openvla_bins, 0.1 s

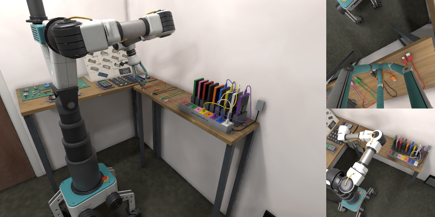R -142 -164 1250, 26 85 45, 36 -52 77, 0, tips 0 -8 199, 2 1 200, -8 3 199. Base. Camera 1358, 0 -88 -47

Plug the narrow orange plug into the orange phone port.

131 117 124 130 132 131 0 128 127 128 130 129 129 126 129 129 128 128 128
